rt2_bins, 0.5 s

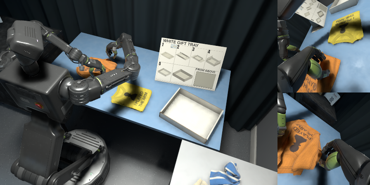R 580 -103 889, 1 6 -100, 18 98 7, 24, tips 16 29 123, 21 67 125, 4 70 125, -13 70 122, -27 73 109. L 374 -98 884, 0 0 -100, -62 78 0, 40, tips 15 -19 124, 21 -74 126, 4 -75 125, -12 -75 122, -27 -77 110. Base. Camera -430 -689 1892, 59 22 -78, 36 -93 1

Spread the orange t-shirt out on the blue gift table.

0 119 119 94 134 127 129 175 127 118 130 128 133 129 128 129 129 128 128 128 128 128 128 126 113 96 128 128 133 148 128 128 128 128 128 128 128 128 128 128 128 128 128 128 128 128 128 128
